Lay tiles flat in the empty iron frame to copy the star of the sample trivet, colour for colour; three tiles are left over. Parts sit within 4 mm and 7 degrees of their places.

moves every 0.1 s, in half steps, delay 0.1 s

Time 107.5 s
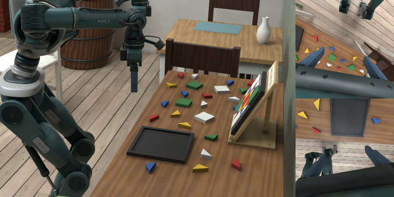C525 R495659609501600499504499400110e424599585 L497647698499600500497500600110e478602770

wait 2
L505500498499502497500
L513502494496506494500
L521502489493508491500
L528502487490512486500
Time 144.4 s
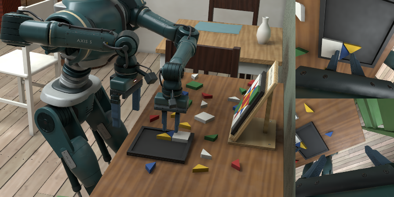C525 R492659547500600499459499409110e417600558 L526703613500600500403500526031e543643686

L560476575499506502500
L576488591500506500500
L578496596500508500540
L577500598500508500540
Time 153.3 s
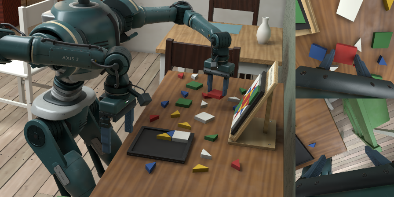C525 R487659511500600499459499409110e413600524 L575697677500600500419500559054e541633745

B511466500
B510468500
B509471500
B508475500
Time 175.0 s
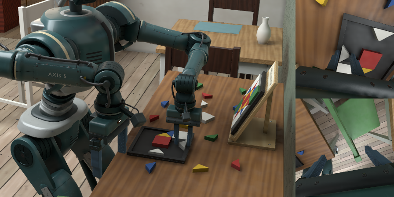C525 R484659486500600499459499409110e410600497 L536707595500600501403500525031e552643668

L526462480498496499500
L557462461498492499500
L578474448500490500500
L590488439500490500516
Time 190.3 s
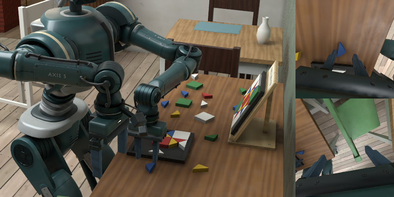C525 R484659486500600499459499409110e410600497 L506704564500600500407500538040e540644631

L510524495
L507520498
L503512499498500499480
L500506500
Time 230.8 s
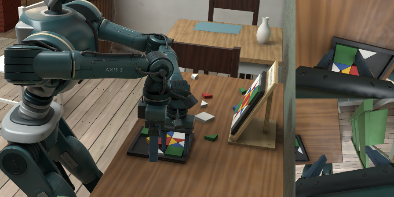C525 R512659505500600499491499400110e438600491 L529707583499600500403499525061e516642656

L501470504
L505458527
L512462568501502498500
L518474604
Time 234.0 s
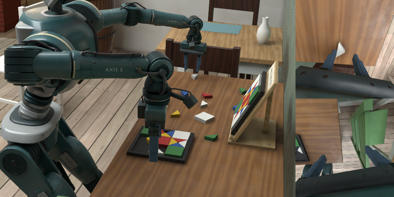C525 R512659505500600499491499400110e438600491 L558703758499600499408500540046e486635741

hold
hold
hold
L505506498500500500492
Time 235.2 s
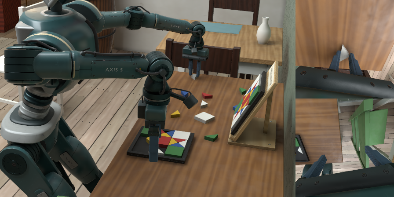C525 R512659505500600499491499400110e438600491 L561709757500600500408500540024e490637738

L500500500
L500498500
L500492500
L498476499500498500500
L497462490500496500500
L491454461498486499500
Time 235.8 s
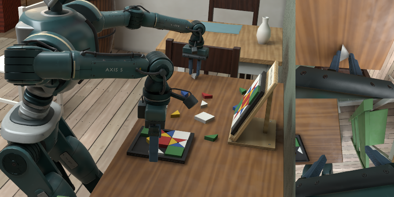C525 R512659505500600499491499400110e438600491 L560707757500600500408500539024e489637739

L481458423498474499500e462472529
L473472397500464500500
L469488385499460502500
L469498380497458501500
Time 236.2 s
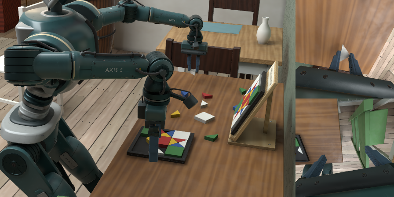C525 R512659505500600499491499400110e438600491 L557699743500600500403500523024e482632744

L470500377498456499500
L470500377498456499500
L470500377497458501500
L469502378497458501500
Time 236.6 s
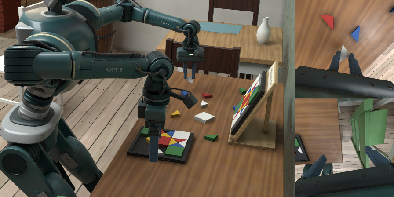C525 R512659505500600499491499400110e438600491 L550698717501600500400501492024e481632745

L468502378499456502500e533496480
L469502378499456502500
L469500378498458499500
L469500378498458499500
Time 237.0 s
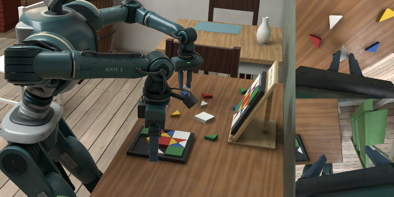C525 R512659505500600499491499400110e438600491 L543698691500600500408500461024e488632740

L469500378497456501500
L469500380499456502500
L469500380500456500500
L469500378498456499500
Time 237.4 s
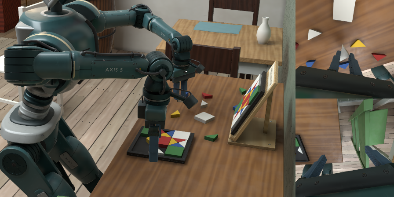C525 R512659505500600499491499400110e438600491 L537698669500600500422500438024e499634730

L469500378498456499500e556510416
L469500380499458502500e553508406
L469500380499458502500e547510400
L471504387498460499500e537512403
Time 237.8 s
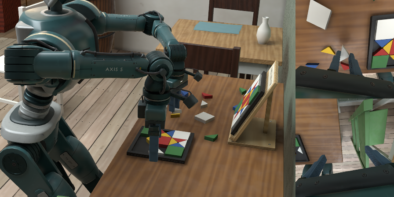C525 R512659505500600499491499400110e438599491 L530698640500600500449500414024e511636712

L475506399498464499500
L481512429498474499500
L489516460500484500500
L495512483
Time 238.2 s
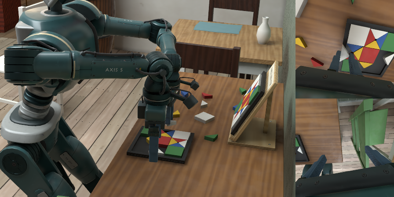C525 R512659505500600499491499400110e438599491 L524699619500600500472500404024e517639694

L499504496
L502500501498500499500
hold
hold
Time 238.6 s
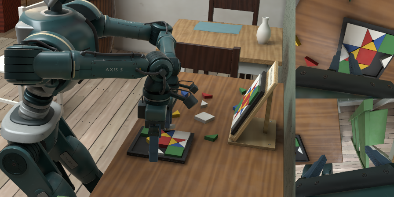C525 R512659505500600499491499400110e438599491 L524701617500600500475500403024e518640692

hold
L497502501
L494506504501500503500
L494510504
L497510503
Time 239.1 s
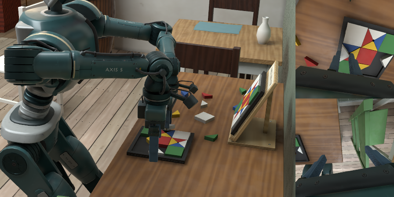C525 R512659505500600499491499400110e438599491 L523702617500600500475500403024e518641692

L499508502
L500506500500502500500
L501506498
L501506496
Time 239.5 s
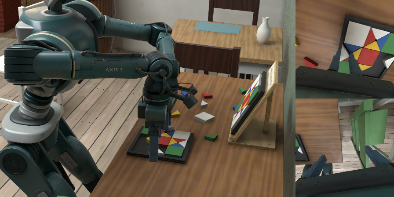C525 R512659505500600499491499400110e438599491 L523703617499600500474500403024e517642692

L502508494
L501508496
L501506498
L500506500
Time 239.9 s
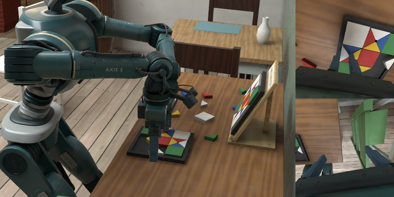C525 R512659505500600499491499400110e438599491 L523705617499600500474500403024e517642691

hold
hold
L500502500
hold
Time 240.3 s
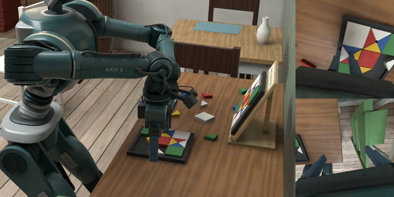C525 R512659505500600499491499400110e438599491 L523706617499600500474500403024e517643691

hold
L500500500500500500510
L500500500500500500507
hold
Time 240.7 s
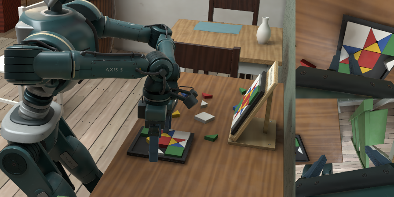C525 R512659505500600499491499400110e438599491 L523706617499600500474500403024e517643691

hold
L499494502
L501478504
L508464518501502498500
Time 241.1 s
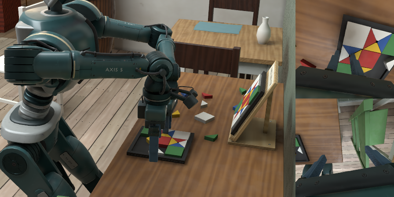C525 R512659505500600499491499400110e438599491 L523706617499600500474500403031e517643691

L528464551501506498500
L544474584500510500500
L552488604500512500500
L556496610500514500516
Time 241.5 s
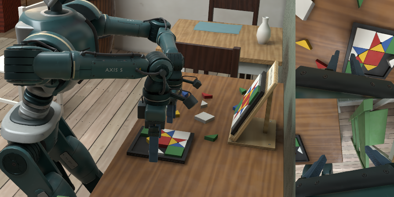C525 R512659505500600499491499400110e438599491 L528699627500600500470500405031e516638701

L555498611500514500500
L557500612500512500500
L557500612502512501500
L557500612502514501500
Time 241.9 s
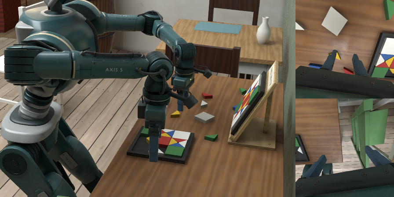C525 R512659505501600499491499400110e438600491 L541698650500600500461500408047e508636718

L555500611501514498500
L555500611501514498500
L557500612502514501500e477488528
L556502610502514501500
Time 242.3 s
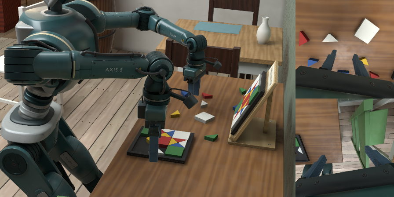C525 R512659505501600499491499400110e438600491 L551698671500600500453500412047e501635728

L553508602501514498500
L543514588501512498500
L528522557
L514524526
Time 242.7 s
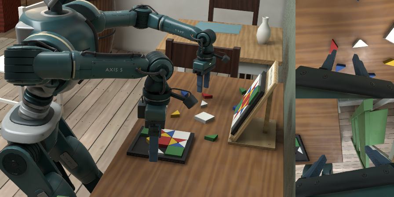C525 R512659505501600499491499400110e438600491 L564700696500600500444500417047e498634731

L505516508500502500500
hold
hold
hold
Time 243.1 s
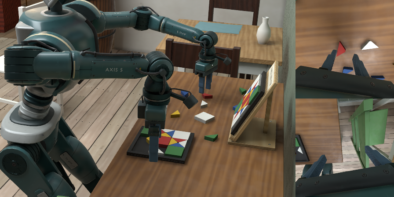C525 R512659505501600499491499400110e438600491 L566703700500600500442500418047e498636731

hold
L503506503501500498492
L506512506
L509522510
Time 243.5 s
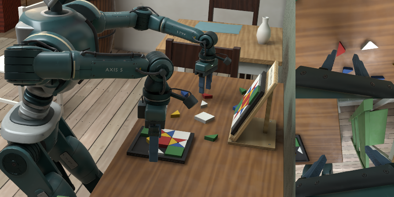C525 R512659505500600499491499400110e438600491 L566704700500600500442500418046e498636731

L510526508
L504522506
L501514503500500500480
hold
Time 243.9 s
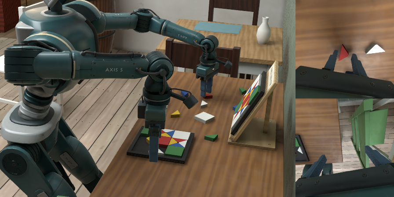C525 R512659505500600499491499400110e438600491 L567708701500600500442500418039e499638729

L501502498
hold
hold
L500498500
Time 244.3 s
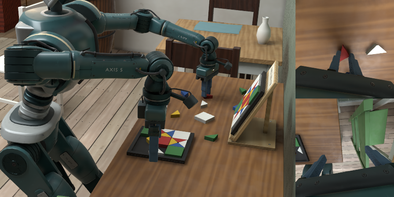C525 R512659505500600499491499400110e438600491 L568709701500600500443500418024e499638729

L500492500
L500478500
L496464492500502500500
L485456465500512500500
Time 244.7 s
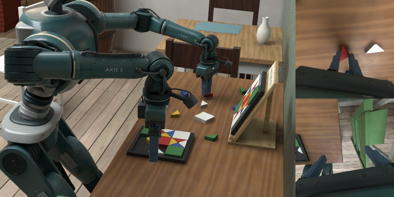C525 R512659505500600499491499400110e438600491 L568706701500600500442500418024e499637730

L471456432500520500500
L461470407502528501500
L457488395501532503500
L455498388499532502500e522498474
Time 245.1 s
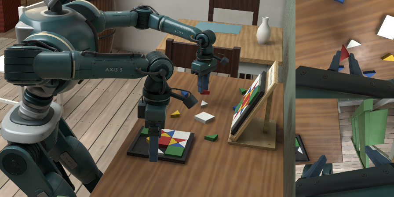C525 R512659505500600499491499400110e438600491 L561698686501600501430501429024e500634730

L455502388497532501500e526494469
L453502387500532500500e532498458
L453502387500534500500
L455500388500534500500
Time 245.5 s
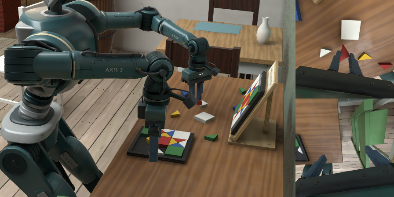C525 R512659505500600499491499400110e438600491 L551699662501600501415501448024e505634723

L455500390499532502500
L453500387499532502500
L453500387500534500500
L453502389500534500500
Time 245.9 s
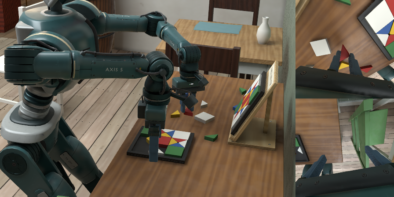C525 R512659505500600499491499400110e438599491 L541699638500600501404500470024e513636709

L455502390498532499500
L455500388498532499500
L455500388500534500500
L453500387500534500500
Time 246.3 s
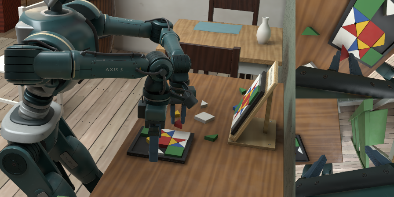C525 R512659505500600499491499400110e438599491 L531699614500600501400501495024e518637691

L455502390500532500500
L458504398500530500500
L462508410498526499500
L474512437498518499500
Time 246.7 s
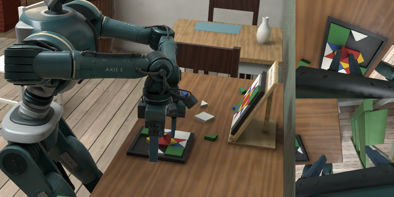C525 R512659505500600499491499400110e438599491 L522699592500600501402500518024e519638668

L485516465500510500500
L494512487
L499506497497502501500
L500500500
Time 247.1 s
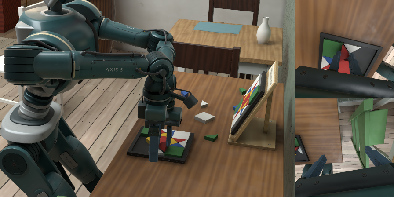C525 R512659505500600499491499400110e438599491 L519702585500600501403500525024e517639659

L500498500500500500500
hold
L500500500
hold
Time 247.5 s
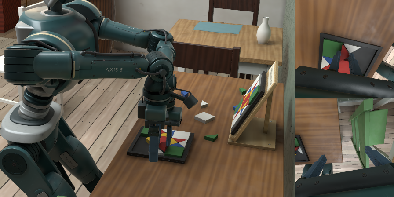C525 R512659505500600499491499400110e438599491 L519702585500600500403500525024e517639660

hold
L499502502
L498504506
L498506506499500502500
L499506504
L499506502
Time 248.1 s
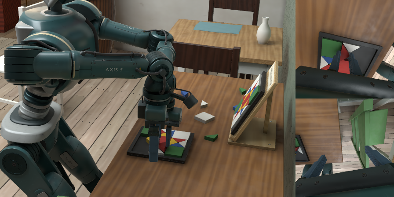C525 R512659505500600499491499400110e438599491 L518703586499600500403499525024e517640660

L500506500
L503506499
L503506497
L501506496
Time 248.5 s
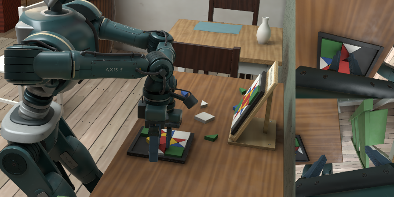C525 R512659505500600499491499400110e438599491 L519704586499600500403499525024e517641660

L501506498
L500506500
L500506500
L500506500
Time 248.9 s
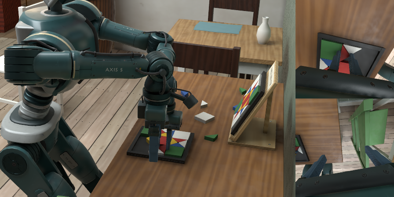C525 R512659505500600499491499400110e438599491 L519705585499600500403499525024e517641660

hold
hold
hold
L500500500500500500510
L500500500500500500507
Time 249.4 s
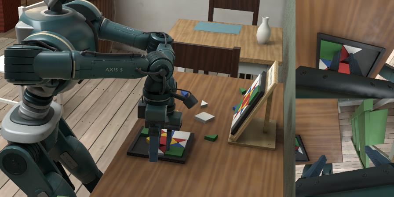C525 R512659505500600499491499400110e438599491 L519706585499600500403499525024e517642660

hold
hold
L502490501
L501474503501502498500
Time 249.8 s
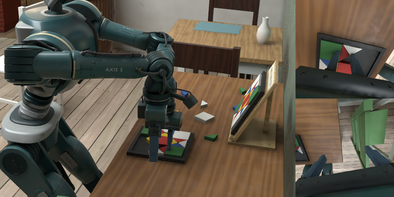C525 R512659505500600499491499400110e438599491 L519706585499600500403499525031e517642660

L506466524501504498500
L512468560500508500500
L521476590500512500500
L523488606500514500500
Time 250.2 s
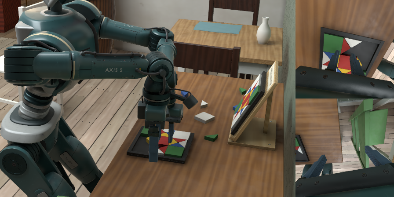C525 R512659505500600499491499400110e438600491 L520700591500600500404500528031e518638666

L525496613500516500516
L526500616500516500500
L526500616502516501500
L524500615502516501500
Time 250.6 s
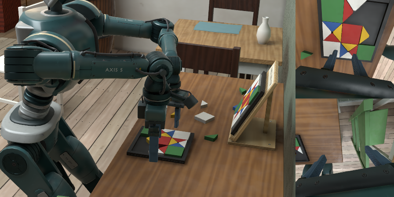C525 R512659505500600499491499400110e438600491 L526698615501600499408501539046e519636690

L524502615502516501500
L526502616502516501500
L526504609500516500500
L523510600500514500500
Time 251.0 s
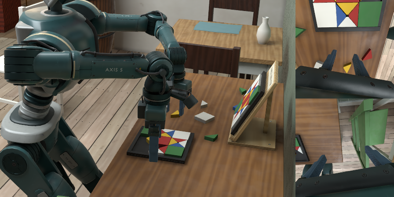C525 R512659505501600499491499400110e438600491 L530699636501600500412501548047e512635712

L515518576502510501500
L510524544502506501500
L506522519
L502512507
